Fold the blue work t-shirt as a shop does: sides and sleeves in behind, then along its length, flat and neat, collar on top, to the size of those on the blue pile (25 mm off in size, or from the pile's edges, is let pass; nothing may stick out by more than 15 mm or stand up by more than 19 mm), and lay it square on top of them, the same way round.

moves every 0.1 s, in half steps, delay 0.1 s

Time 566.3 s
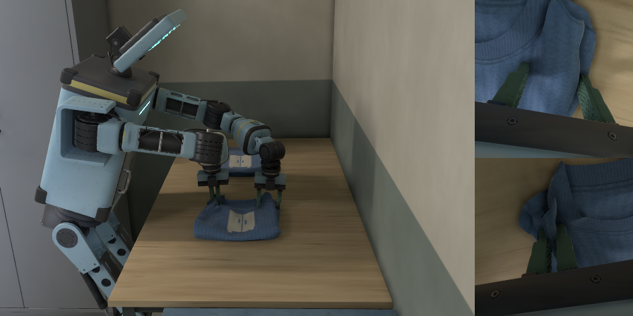C520 R474702688507600500600493495008e474621614 L523702678493600500600507495060e477629734

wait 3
L498510502500500500500
L498510502500500502494
L496512500500500504500
L494510500500500502490
L494510502500500502500
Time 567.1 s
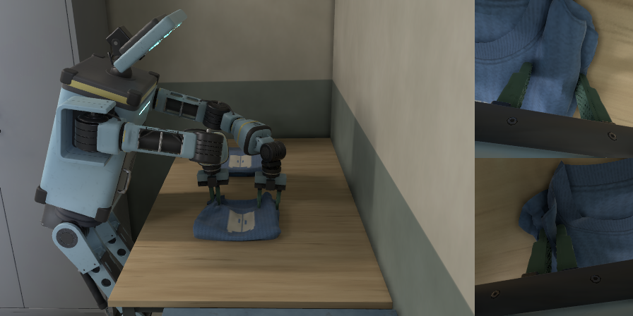C520 R474702688507600500600493495008e474622614 L522702678490600500599510495049e477629734

L494512502500500502495
L492512502
L492512502502500502493
L492512502502500504500
L492512502500500504493
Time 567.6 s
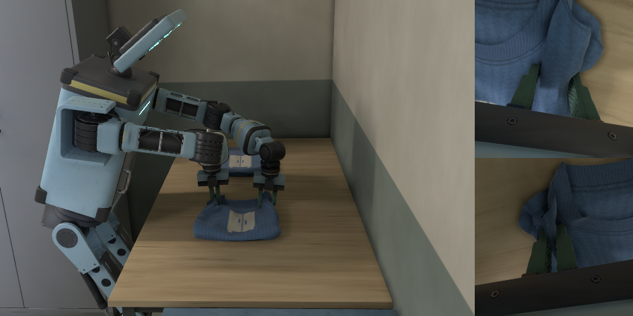C520 R474702688507600500600493495008e474622614 L520702679488599500599512494036e476629734

L490512502500500504500
L492512502500500504493
L490512502502500506500
L492512502502500508493
L490514502500500508500
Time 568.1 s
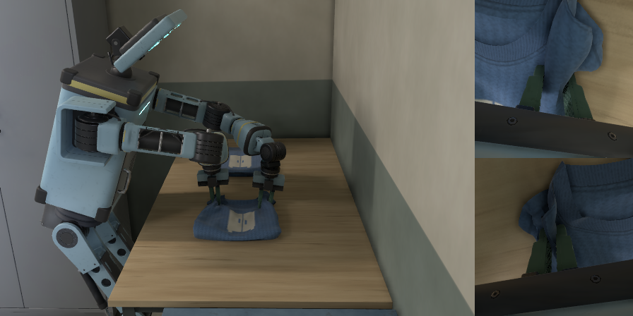C520 R474702688507600500600493495008e474622614 L518702679483599500598517494020e476630734

L492514502500500506492
L490514502
L490514502502498502493
L490514502502498502493
L492514502500500502495
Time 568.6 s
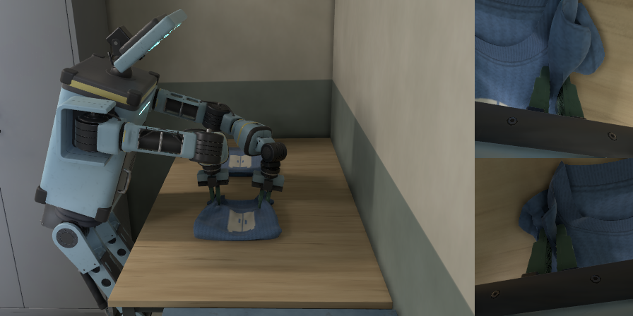C520 R474702688507600500600493495008e474622614 L517702679480598500598520495010e476630733

L494514502500502500495
hold
hold
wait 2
R502494500502500500500 L494504502504500502500
R502486500504500500500 L494494502506500500500
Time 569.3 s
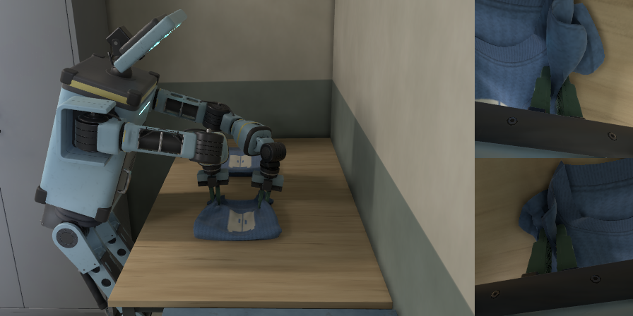C520 R474702688507600500600493495008e474622614 L517702679480598501598520495009e476630733

R500482502506502500500e504484488 L498488502508500498500
R500480502508502500500 L500482504508498498500
R500480502508500500500 L500478502506500498500
R500480502506500502500 L500474502506500498500
R500476502508500502500 L500472502508500498500
